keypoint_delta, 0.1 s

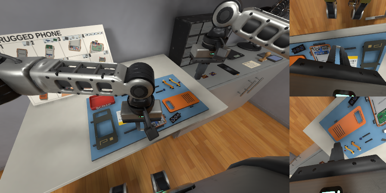R 223 265 360, 0 100 0, -100 0 -2, 0. L -9 350 175, 0 100 0, -100 0 -6, 14. Base. Head -15 47. Camera 405, 0 74 68, 100 0 0

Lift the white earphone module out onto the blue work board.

R500500500505500500496501500 L482507491505500494493501507 B500500500 E499500
